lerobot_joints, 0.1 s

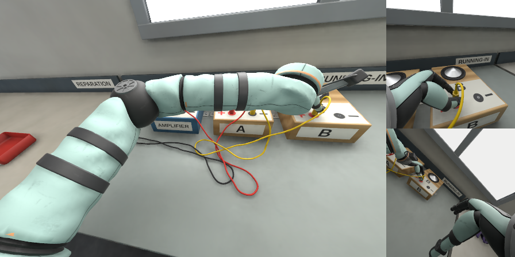R joints 22 107 48 111 145 -121 79, 430 -361 259, 0 0 -100, 100 0 0, 81, tips 13 -10 103, 18 89 104, 3 90 105. L joints 115 30 -77 82 68 -66 141, 656 -151 93, 17 -68 -71, -97 -24 0, 5, tips 19 -26 105, 13 -50 106, 5 -38 53. Torso joints 100. Base. Head 20 25. Camera 257 29 358, 66 31 -69, 32 -94 -12
{"right_j1.pos": 21.7, "right_j2.pos": 107.2, "right_j3.pos": 48.2, "right_j4.pos": 110.6, "right_j5.pos": 144.9, "right_j6.pos": -121.2, "right_j7.pos": 78.7, "right_grip.pos": 100, "right_thumb_x.pos": 12.6, "right_thumb_y.pos": -10.3, "right_thumb_z.pos": 103.3, "right_index_x.pos": 17.8, "right_index_y.pos": 89.0, "right_index_z.pos": 104.3, "right_middle_x.pos": 3.4, "right_middle_y.pos": 89.6, "right_middle_z.pos": 105.3, "left_j1.pos": 115.3, "left_j2.pos": 29.8, "left_j3.pos": -77.3, "left_j4.pos": 82.4, "left_j5.pos": 68.3, "left_j6.pos": -65.6, "left_j7.pos": 140.9, "left_grip.pos": 7, "left_thumb_x.pos": 18.5, "left_thumb_y.pos": -26.0, "left_thumb_z.pos": 104.9, "left_index_x.pos": 13.3, "left_index_y.pos": -49.9, "left_index_z.pos": 106.0, "left_middle_x.pos": 5.4, "left_middle_y.pos": -37.9, "left_middle_z.pos": 52.5, "t1.pos": 100.3, "forward.pos": 0.0, "left.pos": 0.0, "turn_left.pos": 0.0, "pan.pos": 19.9, "tilt.pos": 25.2}

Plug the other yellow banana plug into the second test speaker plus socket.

{"right_j1.pos": 21.7, "right_j2.pos": 107.2, "right_j3.pos": 48.2, "right_j4.pos": 110.7, "right_j5.pos": 144.9, "right_j6.pos": -121.2, "right_j7.pos": 78.8, "right_grip.pos": 100, "right_thumb_x.pos": 12.6, "right_thumb_y.pos": -10.3, "right_thumb_z.pos": 103.3, "right_index_x.pos": 17.8, "right_index_y.pos": 89.0, "right_index_z.pos": 104.3, "right_middle_x.pos": 3.4, "right_middle_y.pos": 89.6, "right_middle_z.pos": 105.3, "left_j1.pos": 116.1, "left_j2.pos": 30.0, "left_j3.pos": -76.8, "left_j4.pos": 82.2, "left_j5.pos": 69.6, "left_j6.pos": -66.1, "left_j7.pos": 140.2, "left_grip.pos": 14, "left_thumb_x.pos": 17.0, "left_thumb_y.pos": -22.9, "left_thumb_z.pos": 103.9, "left_index_x.pos": 13.3, "left_index_y.pos": -54.3, "left_index_z.pos": 105.0, "left_middle_x.pos": 5.3, "left_middle_y.pos": -38.2, "left_middle_z.pos": 53.2, "t1.pos": 100.7, "forward.pos": 0.0, "left.pos": -0.1, "turn_left.pos": 0.0, "pan.pos": 19.9, "tilt.pos": 25.2}
